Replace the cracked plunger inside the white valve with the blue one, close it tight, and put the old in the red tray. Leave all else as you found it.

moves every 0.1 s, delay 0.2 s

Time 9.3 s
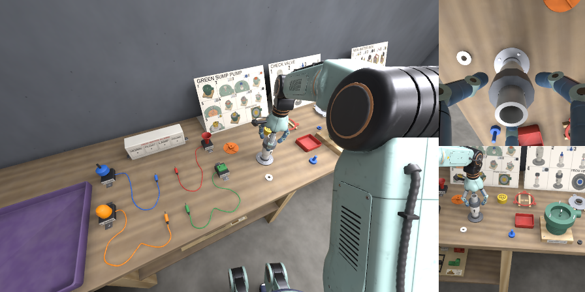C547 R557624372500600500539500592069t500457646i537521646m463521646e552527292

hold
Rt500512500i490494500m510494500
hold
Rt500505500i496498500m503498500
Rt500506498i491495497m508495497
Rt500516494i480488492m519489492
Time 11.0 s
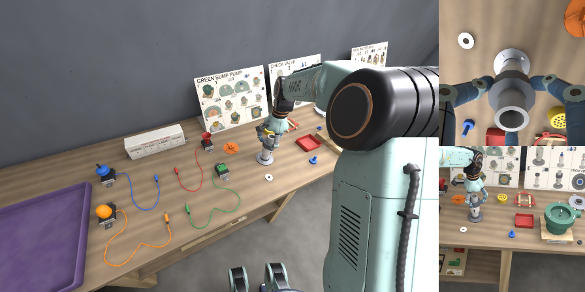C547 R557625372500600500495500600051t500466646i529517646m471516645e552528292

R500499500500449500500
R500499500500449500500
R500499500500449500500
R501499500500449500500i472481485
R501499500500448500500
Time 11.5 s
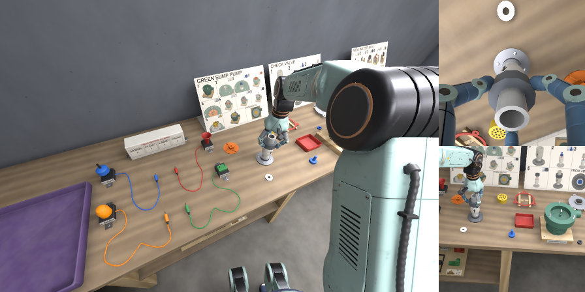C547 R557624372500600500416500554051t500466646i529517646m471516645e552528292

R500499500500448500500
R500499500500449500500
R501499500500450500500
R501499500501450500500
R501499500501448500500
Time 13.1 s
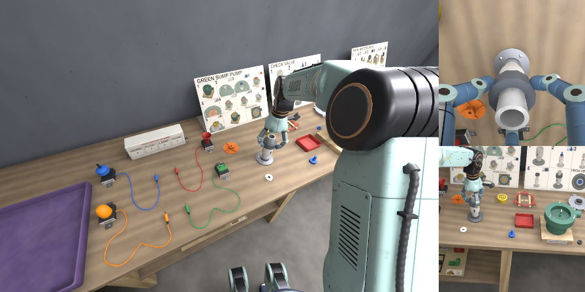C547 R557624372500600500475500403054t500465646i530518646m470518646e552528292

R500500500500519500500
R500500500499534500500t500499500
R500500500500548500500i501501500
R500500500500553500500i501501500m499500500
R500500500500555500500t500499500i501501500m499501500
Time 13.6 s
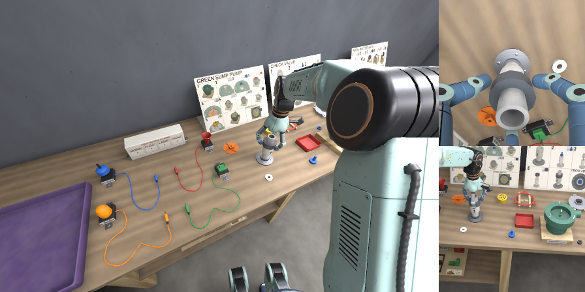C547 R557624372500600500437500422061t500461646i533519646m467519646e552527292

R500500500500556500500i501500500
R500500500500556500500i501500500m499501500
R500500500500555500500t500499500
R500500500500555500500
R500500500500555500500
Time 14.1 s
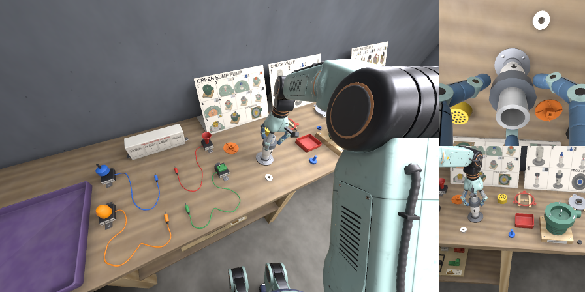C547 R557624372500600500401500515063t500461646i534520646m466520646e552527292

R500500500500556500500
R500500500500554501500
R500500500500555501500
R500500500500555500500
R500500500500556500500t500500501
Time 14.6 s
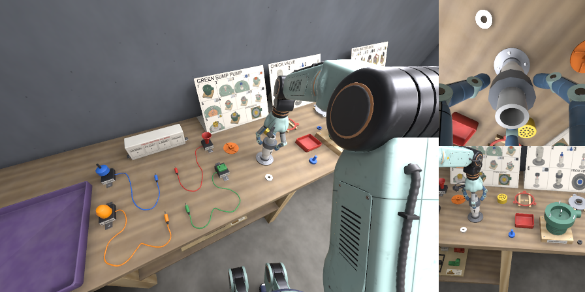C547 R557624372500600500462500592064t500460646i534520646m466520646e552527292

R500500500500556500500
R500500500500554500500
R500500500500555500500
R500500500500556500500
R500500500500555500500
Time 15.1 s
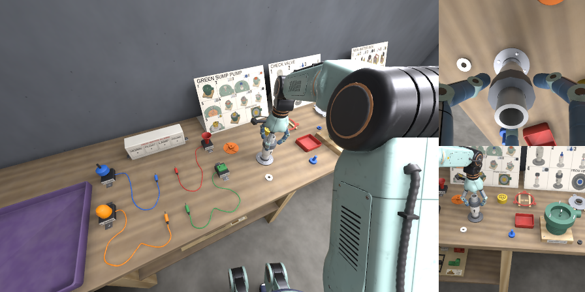C547 R557624372500600500561500580064t500460647i534520646m466520646e552527292

R500500500500556500500
R500500500500555500500
R500500500501555500500
R500500500501554500500
R500500500500553500500
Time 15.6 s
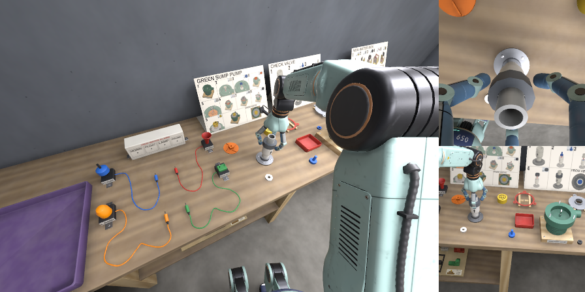C547 R557624372500600500599500487064t500460647i534520646m466520646e552528292

R500500500500544500500
R500500500500532500500
R500500500500517500500
hold
hold
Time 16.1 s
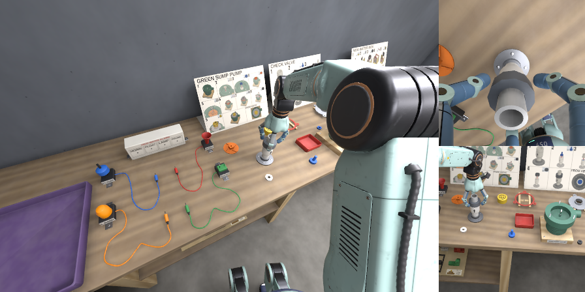C547 R557624372500600500561500421064t500460647i534520646m466520646e552527292

Rt500506500i496498501m503498501
hold
Rt500506499i496498500m504498500
R500500500500499500500t500501500i496498500m504497500
R500500500500497500500t500507498i492495498m508495498
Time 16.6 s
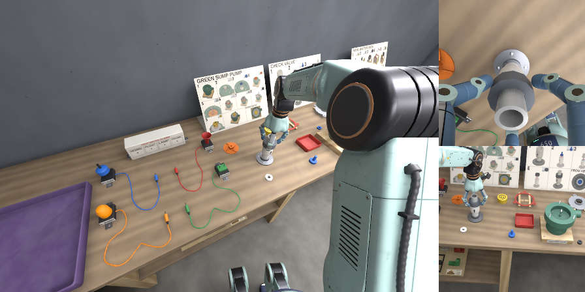C547 R557624372500600500560500420058t500464647i532519647m467519647e552527292

R500500500500494500500t500513496i485491495m515491495
R500500500500488500500t500517495i482489493m519489493
R500500500500480500500t500515496i485490494m517491494
R500499499500465500500t500513497i486491495m516492495
R500499499500452500500t500511496i488492495m514492495
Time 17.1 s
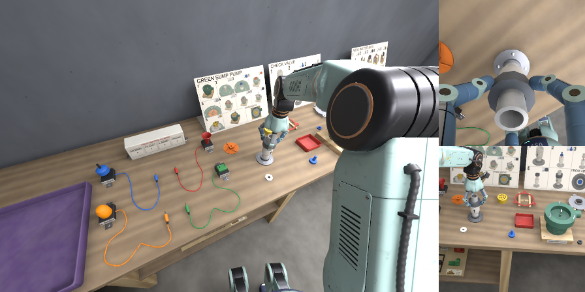C547 R557624372500600500571500429053t500466646i529517646m469517646e552527292

R500499500500447500500t500511497i489492496m513493496
R500499500500445500500t500510497i490493496m512494496
R501499499500443500500
R501499500500445500500
R501499500500446500500
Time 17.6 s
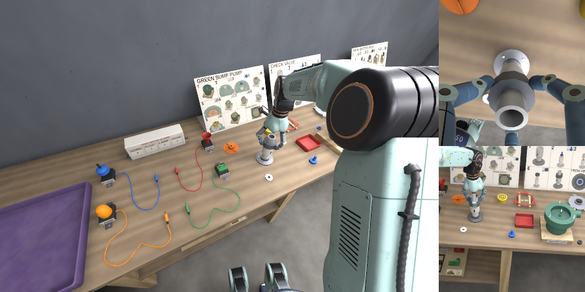C547 R557624372500600500600500503053t500466646i529517646m469518646e552527292

R501499500500444500500t500512497i487493496m513493496
R501499500500444500500
R501499500500444500500
R501499500500445500500
R501499501501445500500
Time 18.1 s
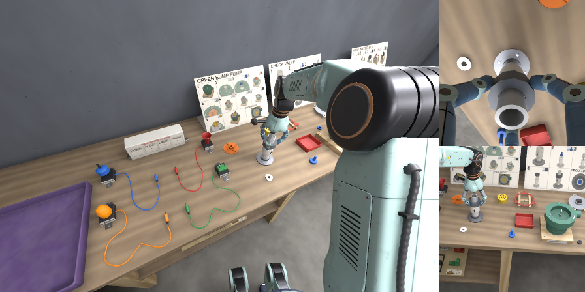C547 R557624372499600500538500592053t500466647i530517646m470518646e553527292

R501499501501444500500
R501499501500445499500
R501499501500444499500t500511497m511492497
R501499501500445500500
R501499501501445500500
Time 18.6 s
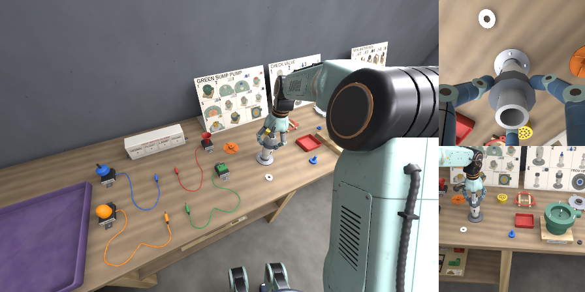C547 R557624372500600499440501580053t500466647i530517647m470518646e552527292

R500499501501444500500t500510497i489493496
R500499501500445500500t500509497m511493496
R500499501500445500500
R500499501500444500500
R500499501500444500500t500510497i488492496
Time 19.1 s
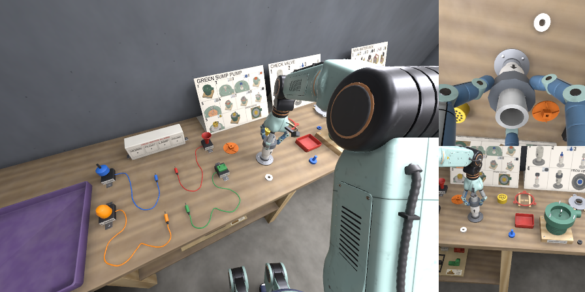C547 R557624372500600500401500489053t500466646i530517646m469518646e552527292

R500499501500445500500t500511497i487492495m513492496
R500499501500446500500
R500499500500457500500i487491495
R500499500501468500500
R500499500501482500500
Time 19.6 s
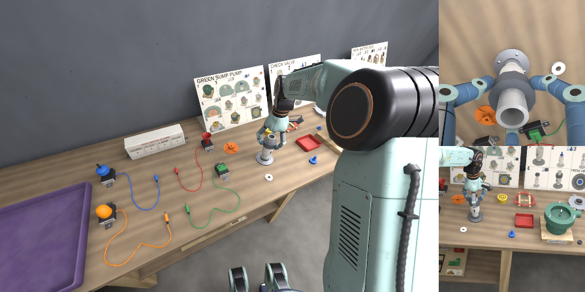C547 R557624372500600500456500410053t500466646i529517646m469518646e552528292

R500499500500494500500
hold
hold
R500499500500501500500t500505499i494496498m507496498
R500500500500502500500t500499500i499500500m500499500
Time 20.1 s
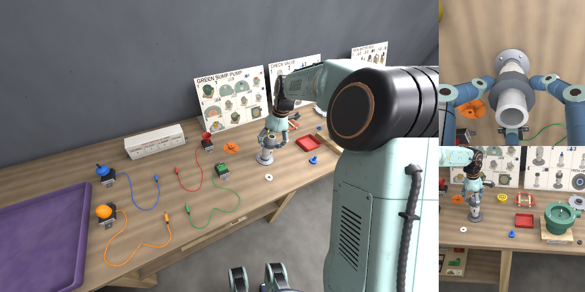C547 R557623372500600500477500403053t500466646i529517646m469518646e552527291

R500500500500504500500t500498500i502501500m498501500
R500500500500507500500t500496500i503502500m496502500
R500500500500512500500t500496500i503502500
R500500500500519500500
R500500500500534500500i502501500
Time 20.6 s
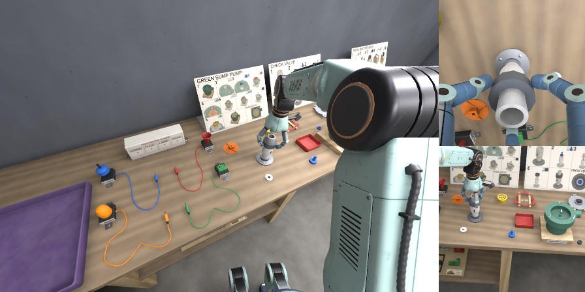C547 R557623372500600500469500405059t500463647i532519647m467520647e552527291

R500500500500547500500t500499500i502501500
R500500500500554500500
R500500500500555500500
R500500500500555500500
R500500500500556500500
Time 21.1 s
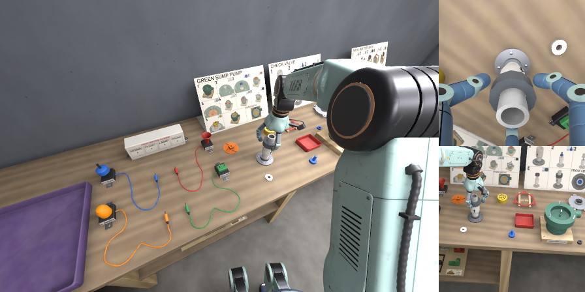C547 R557623372500600500411500454064t500460647i535520647m465520647e552527291

R500500500500555500500
R500500500500555500500
R500500500500555501500
R500500500500554501500
R500500500500555500500
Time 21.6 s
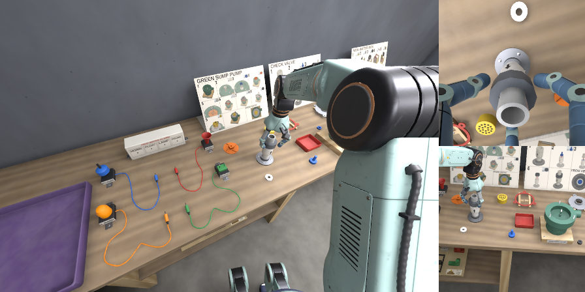C547 R557623372500600500415500553064t500460647i535520647m465520647e552527291

R499500500500555500500
R500500500500555500500
R500500500500556500500
R500500500500555500500
R500500500500555500500
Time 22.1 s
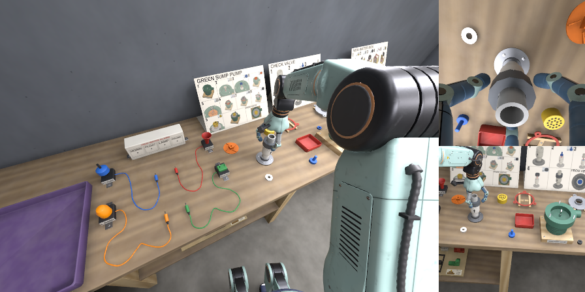C547 R557623372500600500503500600064t500460647i535520647m465520647e552527291

R500500500500556500500
R500500500500556500500
R500500500500555500500
R500500500500556500500
R500500500501555500500
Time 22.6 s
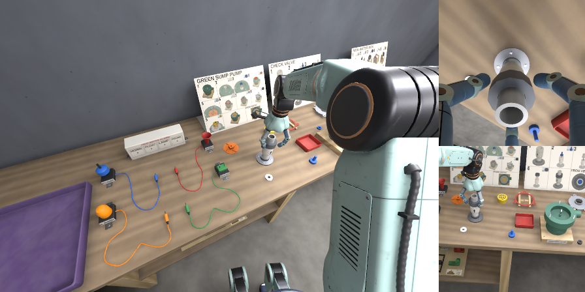C547 R557623372500600500588500548064t500460647i535520647m465520647e552527292

R500500500501555500500
R500500500500555500500
R500500500500553500500
R500500500500545500500
R500500500500533500500
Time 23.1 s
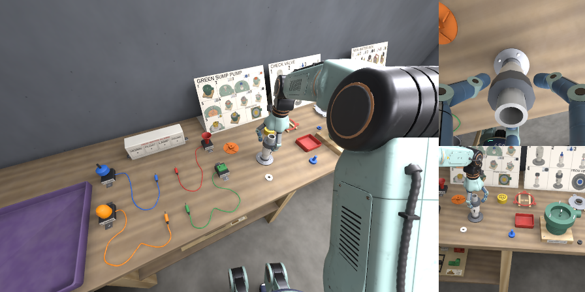C547 R557623372500600500587500450064t500460647i535520647m465520647e552527292

R500500500500517500500
hold
hold
Rt500505500i496497500m504497500
hold
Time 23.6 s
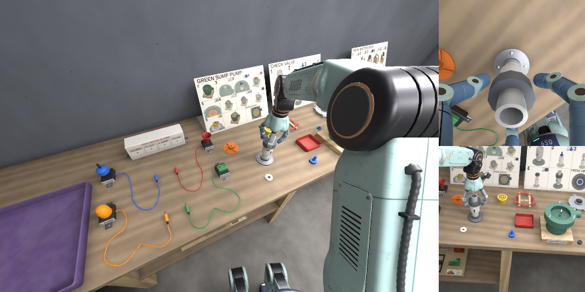C547 R557623372500600500560500420064t500460647i535520647m465520647e552527292

R500500500500499500500t500505500m504497500
Rt500501500i499500500m501499500
R500500500500497500500t500508498i490494497m511494497
R500500500500494500500t500517494i480488492m521488492
R500500500500488500500t500521493i475485489m526485489
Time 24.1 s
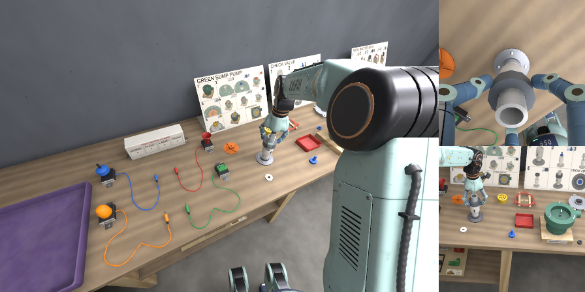C547 R557623372500600500560500420057t500464647i532518647m468518647e552527292

R500499500500480500500t500519493i477487490m524487490
R500499500500465500500t500518494i478488491m523488491
R500499500500452500500t500517495i480488492m521488492
R500499500500447500500t500516495
R501499500500444500500i481489493m520489492
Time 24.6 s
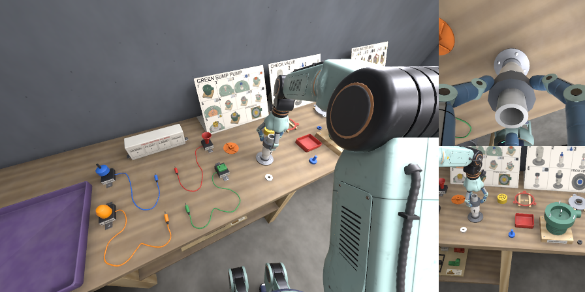C547 R557623372500600500588500453053t500466646i530517646m469517646e552527292

R501499500500445500500
R500499500500445500500t500515495
R501499500500444500500m519489493
R501499500500444500500
R501499500500444500500
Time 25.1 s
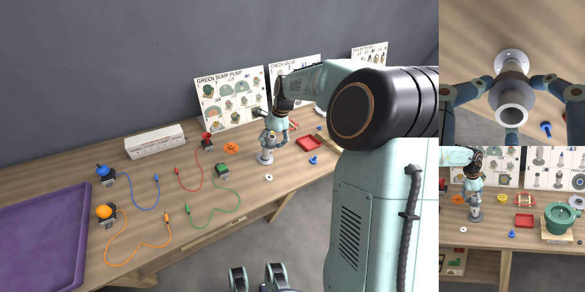C547 R557623372500600500586500552053t500465646i530517646m469517646e552527291

R501499500500445500500
R501499500500444500500
R501499500500445500500
R501499500500445500500
R501499500500445500500
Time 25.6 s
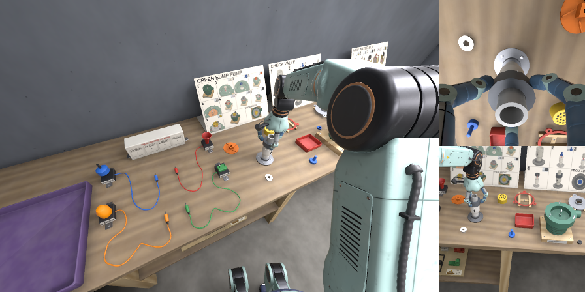C547 R557623372500600500498500600053t500465646i530517646m470517646e552527291

R501499500500445500500
R501499500500445500500
R501499501500444500500
R500499501500444499500
R500499500500445499500
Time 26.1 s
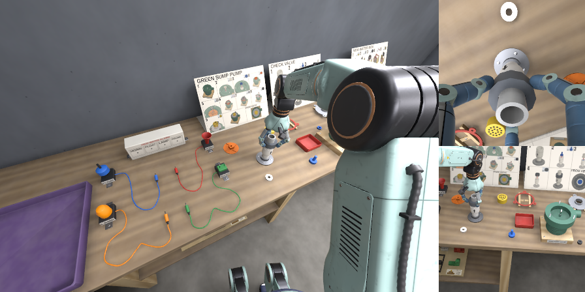C547 R557623372500600500413500549053t500466646i530517646m470518646e553527291

R501499500500444500500
R501499501500445500500
R500499501500446500500
R500499500500444500500
R500499500501447500500
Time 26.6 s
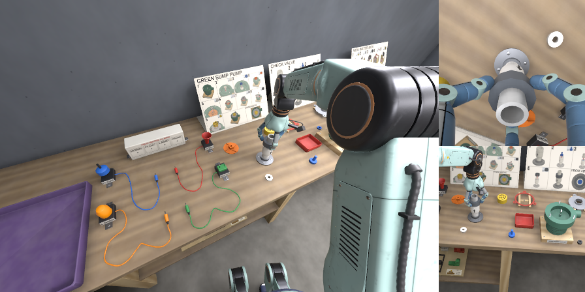C547 R557623372500600500414500450053t500466646i530517646m470518646e552527292

R500499500501456500500
R500499500500468500500
R500499501500482500500
hold
hold
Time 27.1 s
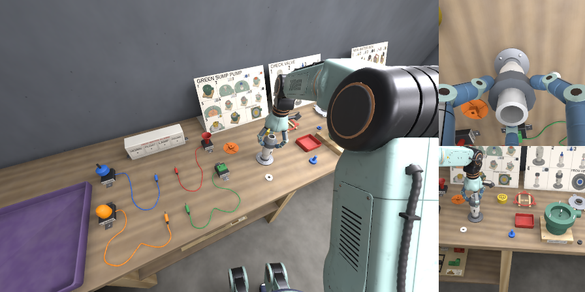C547 R557623372500600500475500403053t500466646i530517646m470518646e552527291

R500499500500501500500t500511497i486492495m514491495
R500499500500502500500t500504499i495497499m505497499
R500499500500505500500t500499500i501501500m499501500
R500499500500507500500t500497500i502502500m497501500
R500500500500512500500t500496500i503502500m497501500
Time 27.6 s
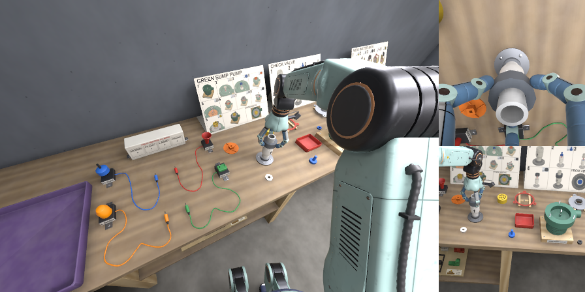C547 R557623372500600500475500403055t500465646i531517646m469518646e552527291

R500500500500519500500t500497500
R500500500500534500500i502501500m498501500
R500500500500548500500t500499500
R500500500500553500500t500499500i501501500
R500500500500555500500
